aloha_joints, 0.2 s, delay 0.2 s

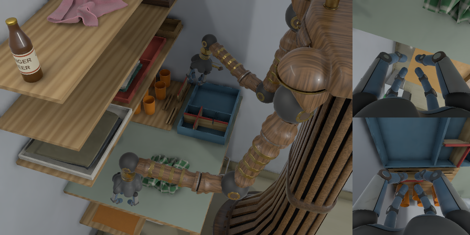R joints 14 4 20 102 6 -94 -75, 547 -503 175, 23 0 -97, 73 66 17, 33, tips 0 -27 179, 26 0 179, 0 26 179, -27 0 179. L joints 30 13 -26 89 7 -90 54, 673 317 153, 18 -1 -98, -54 -84 -9, 37, tips 0 28 179, 28 0 179, 0 -28 179, -29 0 179. Torso joints 628. Base. Camera 206 1070 1594, 19 -65 -74, -96 -27 -2
[0.521, 0.227, -0.459, 1.549, 0.119, -1.573, 0.937, 0.19, 0.000, 0.028, 0.179, 0.028, 0.000, 0.179, 0.000, -0.028, 0.179, -0.029, 0.000, 0.179, 0.249, 0.067, 0.352, 1.775, 0.112, -1.646, -1.304, 0.17, 0.000, -0.027, 0.179, 0.026, 0.000, 0.179, 0.000, 0.026, 0.179, -0.027, 0.000, 0.179, 0.628, 0.000, 0.000, 0.000]

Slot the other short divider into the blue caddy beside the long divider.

[0.521, 0.227, -0.459, 1.550, 0.119, -1.573, 0.937, 0.19, 0.000, 0.028, 0.179, 0.029, 0.000, 0.179, 0.000, -0.029, 0.179, -0.029, 0.000, 0.179, 0.267, 0.247, 0.342, 1.503, 0.024, -1.564, -1.328, 0.17, 0.000, -0.026, 0.178, 0.026, 0.000, 0.179, 0.000, 0.026, 0.179, -0.026, 0.001, 0.179, 0.628, 0.000, 0.000, 0.000]
